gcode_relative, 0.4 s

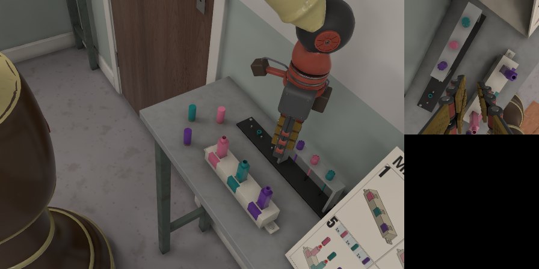R 544 -450 138, 0 1 -100, -87 -49 -1, 19. Base. Camera 92 -730 729, 43 50 -76, 81 -59 7

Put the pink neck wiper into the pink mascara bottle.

G91 G1 X59.2 Y47.1 Z-10.5 A-0.3 B0.4 C-14.6 S19.0
